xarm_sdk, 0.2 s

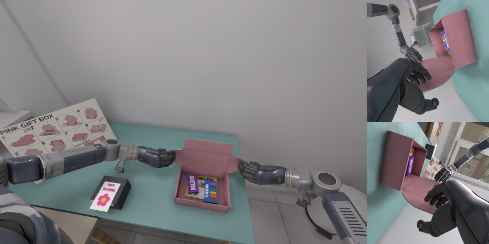R 496 -195 898, 77 48 -42, -53 85 0, 43, tips 15 18 125, 21 76 125, 4 76 125, -12 77 122, -27 79 109. L 496 154 898, 75 -52 -41, 57 82 0, 43, tips 15 -18 125, 21 -76 126, 4 -76 125, -13 -77 122, -27 -79 109. Base. Camera 115 15 1448, 74 13 -66, 17 -99 0
right.set_servo_cartesian([495.7, -195.0, 897.6, -179.7, 65.5, -147.5])
right.set_gripper_position(383)
right.move_thumb(15.2, 17.8, 124.6)
right.move_index(21.2, 76.0, 125.3)
right.move_middle(4.0, 76.2, 125.3)
right.move_ring(-12.4, 77.0, 121.5)
right.move_little(-27.5, 78.9, 108.9)
left.set_servo_cartesian([496.0, 154.4, 897.6, 179.5, 65.8, 144.6])
left.set_gripper_position(384)
left.move_thumb(15.0, -18.0, 124.8)
left.move_index(21.1, -76.4, 125.6)
left.move_middle(3.9, -76.2, 125.4)
left.move_ring(-12.7, -76.9, 121.7)
left.move_little(-27.2, -79.4, 109.2)
base.move(0.0, 0.0, 0.0)

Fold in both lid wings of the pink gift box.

right.set_servo_cartesian([497.5, -170.4, 897.0, -180.2, 65.5, -148.0])
right.move_thumb(15.3, 17.6, 124.6)
right.move_middle(4.1, 76.2, 125.2)
right.move_ring(-12.4, 77.1, 121.6)
right.move_little(-27.5, 79.0, 108.9)
left.set_servo_cartesian([497.3, 129.2, 898.0, 179.7, 65.8, 144.8])
left.set_gripper_position(381)
left.move_thumb(14.9, -17.7, 124.8)
left.move_index(21.1, -76.4, 125.3)
left.move_middle(4.6, -76.5, 125.4)
left.move_ring(-12.8, -77.5, 121.6)
left.move_little(-27.2, -79.6, 109.2)
base.move(-0.2, 0.0, 0.0)
